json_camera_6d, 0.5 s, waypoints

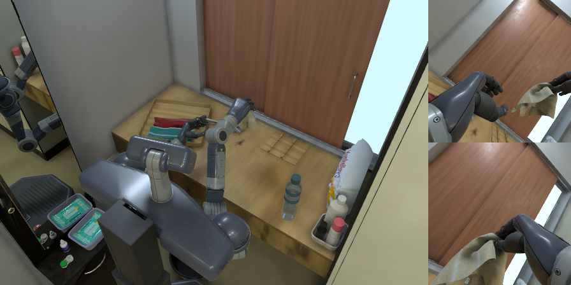R 136 -153 1615, 49 -9 87, 32 -91 -28, 0, tips 15 38 126, 24 52 126, 4 52 127, -13 47 121, -28 49 109. L -39 -70 1730, 99 -14 1, 13 93 -35, 31, tips 15 -26 123, 21 -71 125, 4 -73 125, -13 -73 122, -27 -74 109. Base. Camera 2235, -1 -70 -72
{"right": {"position": [0.136, -0.153, 1.615], "rotation": [-0.812, -0.413, 0.413, 0.320, -0.906, -0.276], "gripper": 0.000, "thumb": [0.015, 0.038, 0.126], "index": [0.024, 0.052, 0.126], "middle": [0.004, 0.052, 0.127], "ring": [-0.013, 0.047, 0.121], "little": [-0.028, 0.049, 0.109]}, "left": {"position": [-0.039, -0.070, 1.730], "rotation": [-0.035, -0.352, -0.935, 0.132, 0.926, -0.353], "gripper": 0.031, "thumb": [0.015, -0.026, 0.123], "index": [0.021, -0.071, 0.125], "middle": [0.004, -0.073, 0.125], "ring": [-0.013, -0.073, 0.122], "little": [-0.027, -0.074, 0.109]}, "base": [0.000, 0.000, 0.000]}

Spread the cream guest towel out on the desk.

{"right": {"position": [0.133, -0.153, 1.615], "rotation": [-0.899, -0.310, 0.310, 0.239, -0.939, -0.246], "gripper": 0.001, "thumb": [0.018, 0.073, 0.112], "index": [0.019, 0.033, 0.118], "middle": [0.005, 0.040, 0.121], "ring": [-0.013, 0.047, 0.121], "little": [-0.028, 0.049, 0.109]}, "left": {"position": [-0.036, -0.068, 1.740], "rotation": [-0.081, -0.391, -0.917, 0.074, 0.915, -0.397], "gripper": 0.035, "thumb": [0.015, -0.022, 0.124], "index": [0.021, -0.071, 0.125], "middle": [0.004, -0.072, 0.125], "ring": [-0.013, -0.072, 0.122], "little": [-0.027, -0.074, 0.109]}, "base": [0.000, 0.000, -0.001]}
